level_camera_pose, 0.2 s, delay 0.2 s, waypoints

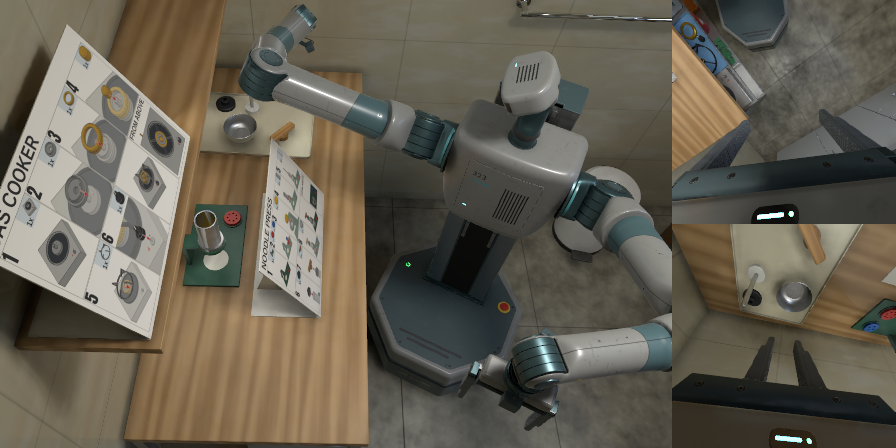R -219 1259 1346, -63 78 -6, 8 0 -100, 36. L 361 1158 328, 0 100 0, 89 0 -45, 128. Base. Camera 1505, 3 84 54, 100 -4 0
R445815587437578494508500400036 L590789332500600500589500455128 B500500500

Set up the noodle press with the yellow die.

R441824609435575495507500400036
